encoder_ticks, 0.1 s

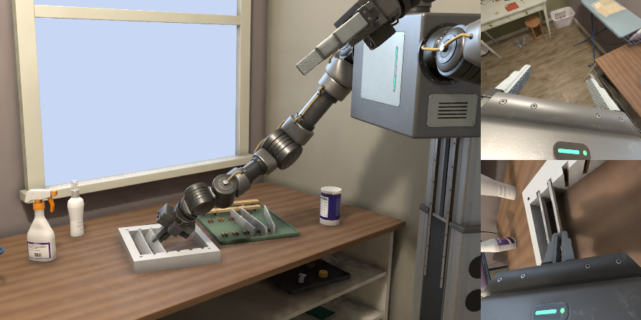R joints 30 20 -49 55 16 -53 -59, 659 -365 34, 57 -42 -71, -81 -13 -57, 5. L joints 14 107 15 130 -65 -8 -56, 474 497 609, 79 7 -61, -9 -97 -23, 110. Torso joints 840. Base. Camera 742 1266 630, -20 -96 -21, -98 20 1
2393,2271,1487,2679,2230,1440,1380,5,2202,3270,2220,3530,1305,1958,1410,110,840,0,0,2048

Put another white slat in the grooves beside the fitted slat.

2394,2270,1480,2675,2237,1442,1380,0,2202,3269,2220,3530,1305,1958,1410,110,840,0,0,2048
